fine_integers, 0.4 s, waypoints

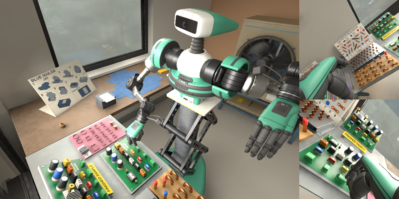R 402 -53 51, 0 0 -100, 100 1 0, 0, tips 21 44 80, 17 49 125, 6 44 74, -10 40 66, -22 39 60. L 297 420 394, 0 -1 -100, -100 0 0, 96, tips 15 12 123, 21 -106 124, 4 -106 125, -13 -107 122, -28 -104 102. Base. Camera 775 449 783, -56 -60 -57, -73 69 0
40246,-5340,5088,-22048,-22350,-52,0,2099,4421,8025,1703,4866,12481,593,4379,7431,-994,4023,6647,-2221,3890,5953,29714,42015,39376,22194,-22154,54,9600,1509,1201,12308,2107,-10568,12423,400,-10622,12529,-1252,-10689,12155,-2813,-10439,10221,0,0,0

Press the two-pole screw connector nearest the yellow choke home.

40177,-11301,4837,-22060,-22357,-9,0,2137,4390,8075,1704,4862,12479,591,4379,7423,-996,4023,6638,-2201,3841,5999,29662,42027,39394,22197,-22158,64,9600,1509,1201,12308,2107,-10568,12423,399,-10622,12529,-1252,-10689,12155,-2813,-10439,10221,-2,17,5
